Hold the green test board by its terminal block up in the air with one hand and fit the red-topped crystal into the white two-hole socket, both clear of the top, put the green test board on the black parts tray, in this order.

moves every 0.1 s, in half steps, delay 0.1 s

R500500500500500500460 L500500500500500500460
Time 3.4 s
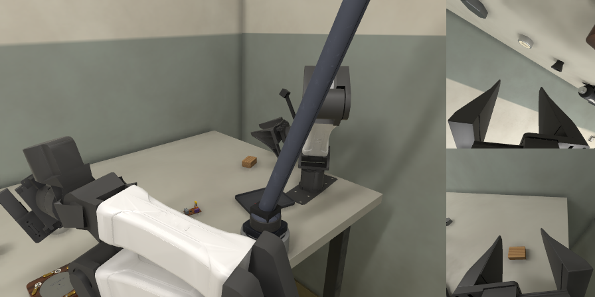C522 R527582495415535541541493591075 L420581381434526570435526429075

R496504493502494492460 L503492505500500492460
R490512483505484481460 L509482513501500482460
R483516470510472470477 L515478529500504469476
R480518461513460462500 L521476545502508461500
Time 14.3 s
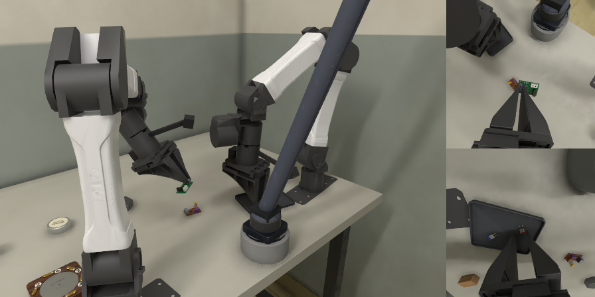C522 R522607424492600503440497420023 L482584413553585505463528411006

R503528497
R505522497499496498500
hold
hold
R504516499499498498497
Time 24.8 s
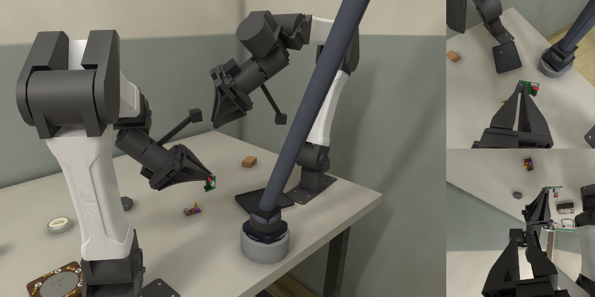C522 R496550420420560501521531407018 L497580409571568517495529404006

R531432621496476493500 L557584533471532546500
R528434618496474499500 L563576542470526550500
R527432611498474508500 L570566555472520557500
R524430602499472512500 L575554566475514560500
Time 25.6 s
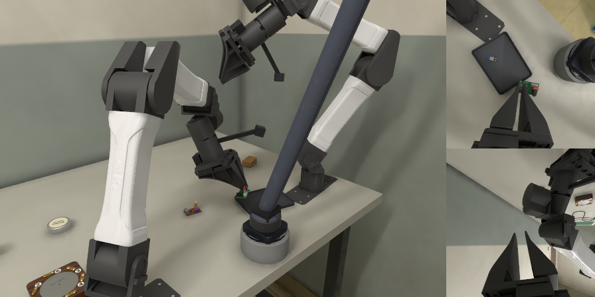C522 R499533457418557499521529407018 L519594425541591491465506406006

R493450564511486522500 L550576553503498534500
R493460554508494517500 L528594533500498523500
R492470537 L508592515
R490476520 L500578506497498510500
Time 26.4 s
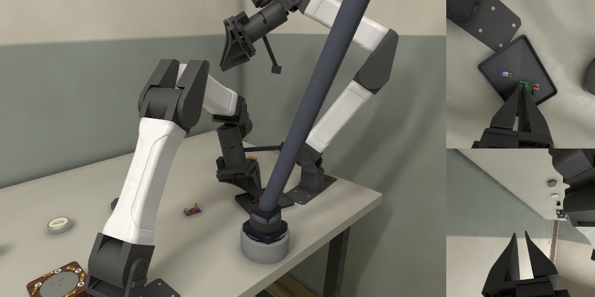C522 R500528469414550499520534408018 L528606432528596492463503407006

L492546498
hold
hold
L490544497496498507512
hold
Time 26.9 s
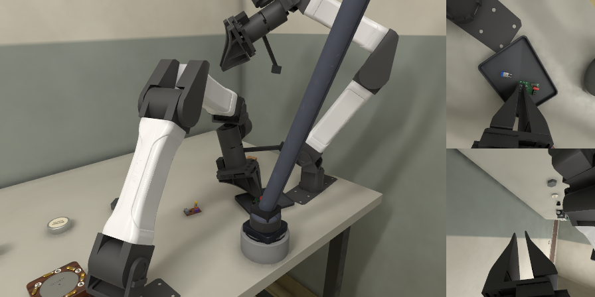C522 R500528469414550499520534408018 L528606432529596492464503407006

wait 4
L498508493497500503500
L502476492498500501500
L495452495500500500500
L487430494
L483404495500502500500
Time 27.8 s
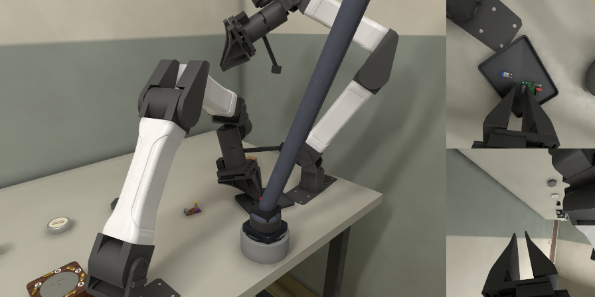C522 R500528469414550499520534408018 L528606432529596492464503407018

L482382497
L482370497
L480370499505502497500
L481392501505500495500
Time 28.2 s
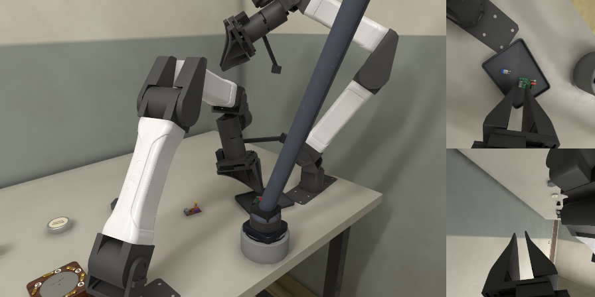C522 R500528469413550499520534408018 L527598432528596491463502407018

L486418504505500495500
L489444503
hold
L498468501
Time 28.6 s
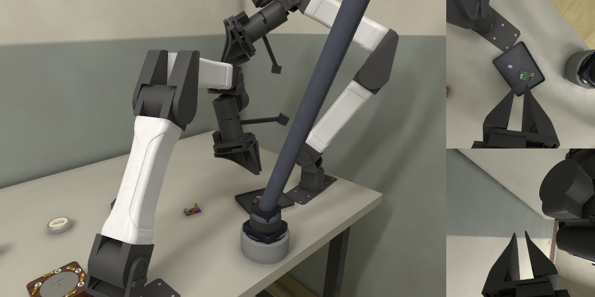C522 R500528469413550499520534408018 L526587433529595493464504407018

hold
hold
hold
hold
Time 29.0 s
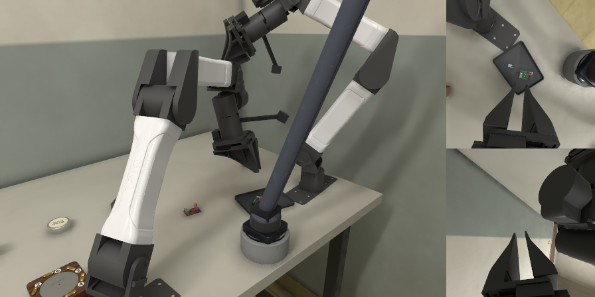C522 R500528469413550499520534408018 L525586433529595493464504407018

hold
hold
hold
hold
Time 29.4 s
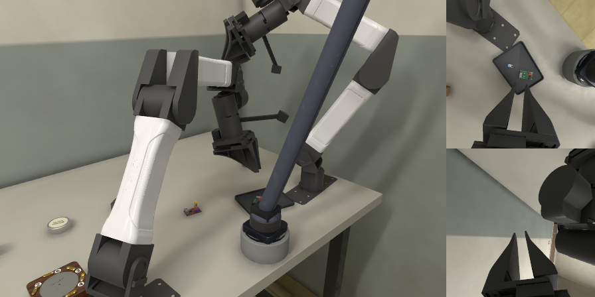C522 R500528469413550499520534408018 L525586433529595493464504407018

hold
hold
hold
hold
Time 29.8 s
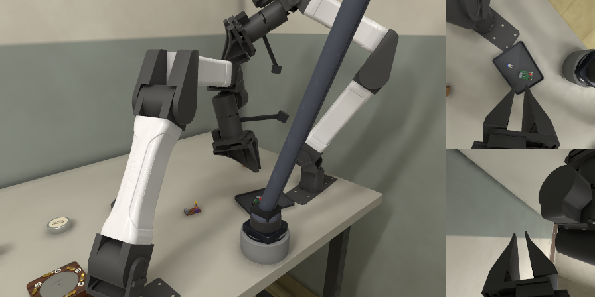C522 R500528469413550499520534408018 L525586433529595493464504407018

done
